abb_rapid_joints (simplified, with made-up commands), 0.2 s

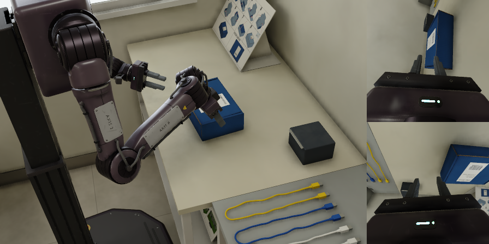R joints -3 20 -18 115 -51 -76 70, 446 -129 176, 42 4 -91, -11 99 0, 45. L joints -35 39 -7 96 -18 33 113, 375 210 131, 72 -67 -19, -24 1 -97, 30. Torso joints 859. Base. Camera -14 -1134 1099, 25 72 -64, 92 -38 -8
T_ROB_R: MoveAbsJ [-2.5,20.0,-17.9,114.9,-50.9,-76.1,69.9], v10, fine, tool0;
T_ROB_R: g_MoveTo 45.1;
T_ROB_L: MoveAbsJ [-34.8,38.9,-7.3,95.8,-18.2,32.9,113.0], v10, fine, tool0;
T_ROB_L: g_MoveTo 30.0;
Set_torso [859.4];
Set_base [0.0,0.0,0.0];

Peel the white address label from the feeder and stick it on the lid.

Stop;
